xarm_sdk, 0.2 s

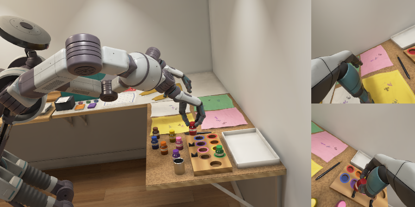R 821 -289 145, -1 1 -100, 98 -21 -1, 18, tips 21 36 153, 30 75 155, 5 74 155. L 854 47 187, 0 0 -100, -100 0 0, 119, tips 22 14 152, 30 -130 154, 6 -130 154. Base. Camera 414 -1594 759, 17 92 -34, 97 -23 -13
right.set_servo_cartesian([821.5, -288.7, 145.0, -179.6, -0.2, 77.8])
right.set_gripper_position(129)
right.move_thumb(20.5, 36.2, 153.5)
right.move_index(29.7, 75.2, 155.2)
right.move_middle(5.4, 74.1, 154.7)
left.set_servo_cartesian([854.1, 47.5, 187.1, -180.0, 0.0, -90.0])
left.set_gripper_position(850)
left.move_thumb(21.5, 13.5, 151.9)
left.move_index(29.9, -129.6, 153.6)
left.move_middle(5.8, -130.2, 154.5)
base.move(0.0, 0.0, 0.0)

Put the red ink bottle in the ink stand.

right.set_servo_cartesian([862.7, -274.6, 146.0, -180.1, -0.4, 77.8])
right.set_gripper_position(22)
right.move_thumb(22.5, 49.3, 150.4)
right.move_index(29.2, 65.4, 152.3)
right.move_middle(5.7, 70.6, 153.5)
left.set_servo_cartesian([854.3, 46.9, 187.3, -180.0, 0.0, -90.0])
